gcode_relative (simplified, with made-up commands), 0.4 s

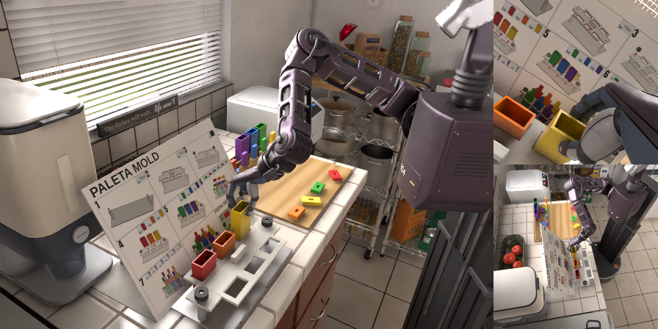R 494 22 131, 8 16 -98, 87 -48 -1, 21, tips 12 22 104, 20 55 105, 5 56 106, -9 36 47, -18 35 43. Base. Camera 473 739 643, 2 -88 -48, -100 -4 3

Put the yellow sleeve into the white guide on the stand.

G91 G1 X-0.1 Y0.7 Z-31.2 A0.0 B0.0 C0.0 S6.7
